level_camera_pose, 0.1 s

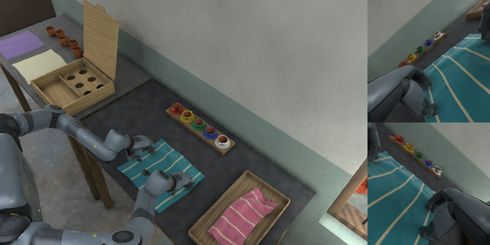R -17 1121 669, 2 100 3, 73 -4 69, 46, tips 16 16 123, 26 78 124, 6 79 125, -15 78 121. L -171 1117 837, 4 100 3, -73 5 -68, 46, tips 17 -15 123, 26 -78 125, 6 -78 125, -15 -78 121. Base. Camera 1945, 0 73 68, 100 0 0
R496780417502600503573496569046t500500500i500500500m500500500r500500500 L457779459504600503427505432046t500500500i500500500m500500500r500500500 B500500500

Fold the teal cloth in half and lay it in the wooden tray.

R496781417502600503573496569046 L457780459504600503427505432046
